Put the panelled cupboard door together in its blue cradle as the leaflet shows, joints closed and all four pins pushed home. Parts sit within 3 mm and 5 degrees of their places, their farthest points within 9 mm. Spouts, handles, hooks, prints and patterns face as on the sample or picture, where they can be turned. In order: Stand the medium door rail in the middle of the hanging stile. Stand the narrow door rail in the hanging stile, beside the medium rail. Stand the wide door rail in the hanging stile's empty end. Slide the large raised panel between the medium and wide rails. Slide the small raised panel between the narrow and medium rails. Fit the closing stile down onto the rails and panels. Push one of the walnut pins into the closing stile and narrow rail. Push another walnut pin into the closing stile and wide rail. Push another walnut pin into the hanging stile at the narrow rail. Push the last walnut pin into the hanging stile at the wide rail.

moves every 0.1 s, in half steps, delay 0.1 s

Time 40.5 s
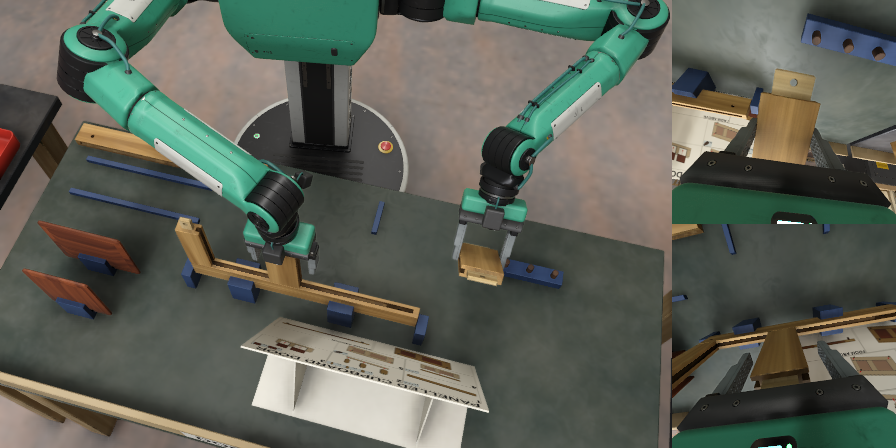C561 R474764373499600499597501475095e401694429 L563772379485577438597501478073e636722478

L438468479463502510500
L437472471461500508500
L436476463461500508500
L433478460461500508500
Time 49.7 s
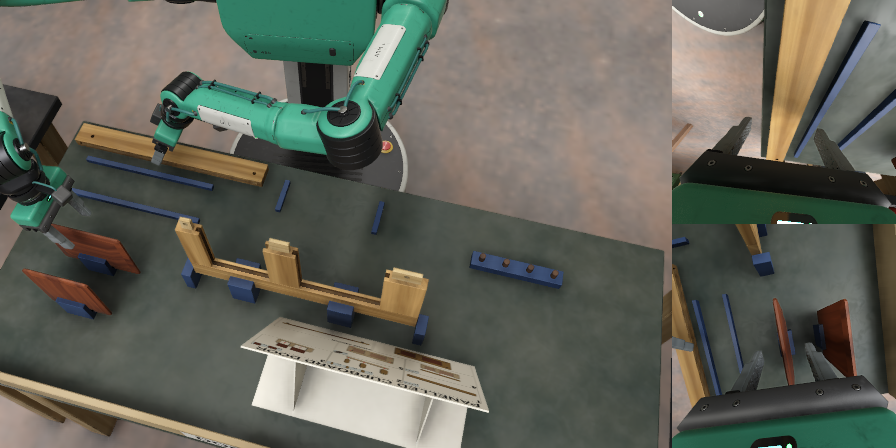C561 R375769391524597493475499403050e329703481 L402798461460591511475500403092e505724417

R502556502
R502552502
R502540502e504508487
R502524502
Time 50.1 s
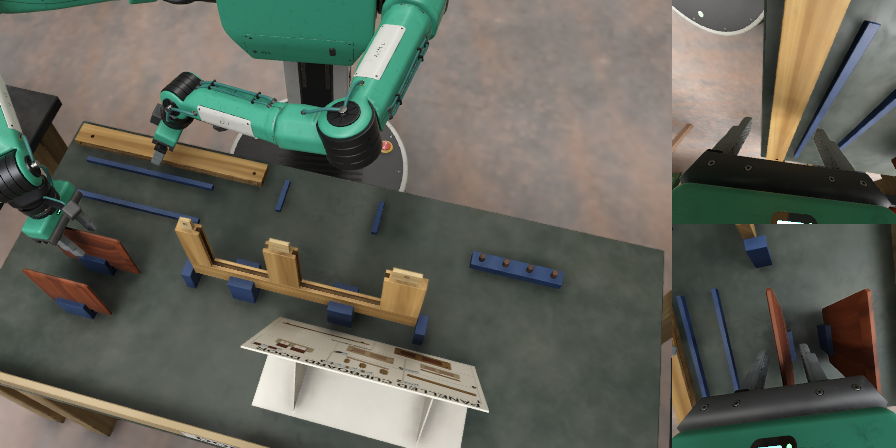C561 R375781391524597493475500403046e329707479 L402798461460591511475500403092e505724417

R502510502
hold
hold
hold
R502496502500500502460
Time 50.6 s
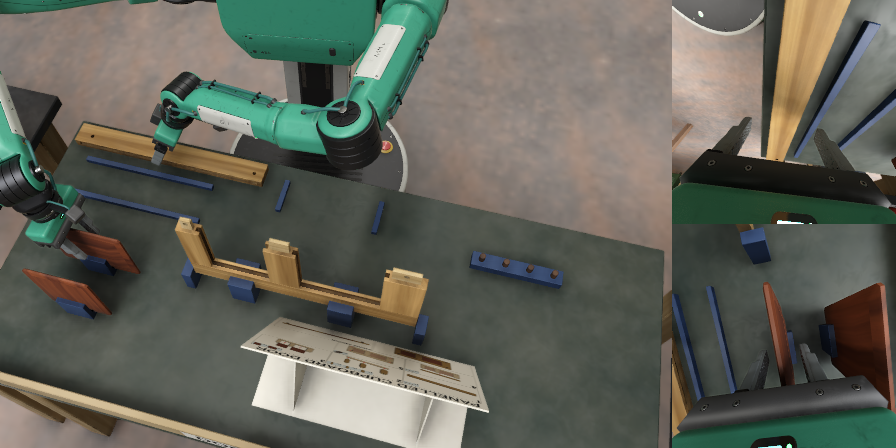C561 R375783391524597493475499403046e329707479 L402798461460591511475500403092e505723417

R502496502500500502460
R502496502500500500465
hold
hold
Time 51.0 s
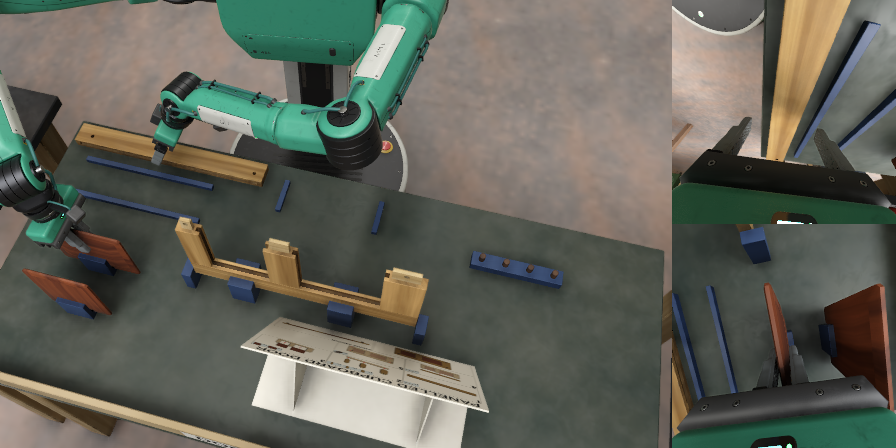C561 R375783391523597493475499403015e329707478 L402798461460591511475500403092e505723417

hold
R502490502
R502478502
R502458502
R503442504
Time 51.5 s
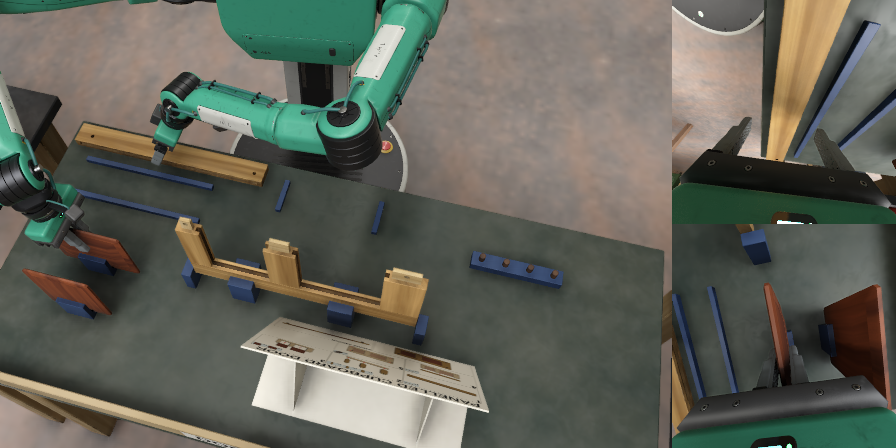C561 R375782391524597494475500403015e329706479 L402798461460591511475501403092e505723417

R505430503
R511426504
R524428509e508472501
R536430513
